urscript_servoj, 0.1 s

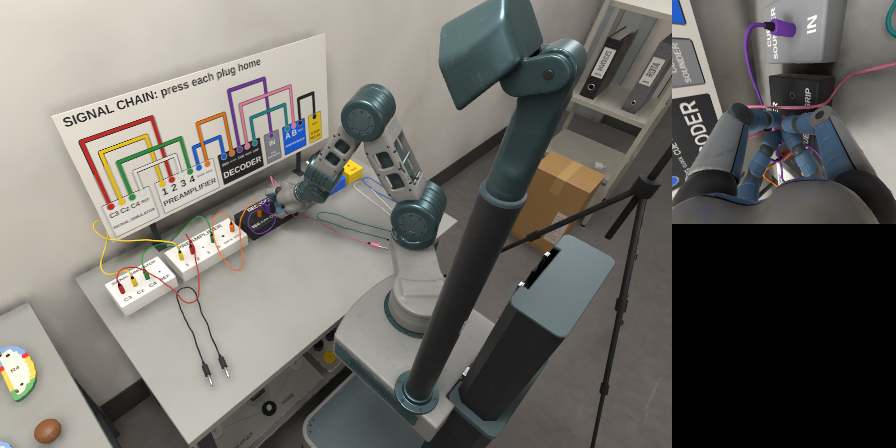R joints 44 -65 28 136 19 -26 -109, 628 -49 81, 72 -3 -69, -45 74 -51, 9, tips 0 -18 156, 9 0 152, 0 10 153, -17 0 156. Torso joints 594. Base. Camera -173 575 965, 48 -54 -70, -71 -70 6
servoj([0.7691, -1.1362, 0.4830, 2.3654, 0.3268, -0.4525, -1.9036])
rq_move(241)
set_thumb([0.000, -0.018, 0.156])
set_index([0.009, 0.000, 0.152])
set_middle([0.000, 0.010, 0.153])
set_ring([-0.017, 0.000, 0.156])
set_torso([0.594])
set_base([0.000, 0.000, 0.0000])

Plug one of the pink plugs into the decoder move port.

servoj([0.7682, -1.1198, 0.5052, 2.3447, 0.3026, -0.4295, -1.9253])
rq_move(255)
set_thumb([0.000, -0.001, 0.147])
set_index([-0.008, 0.000, 0.141])
set_middle([0.000, -0.007, 0.142])
set_ring([0.009, 0.000, 0.140])
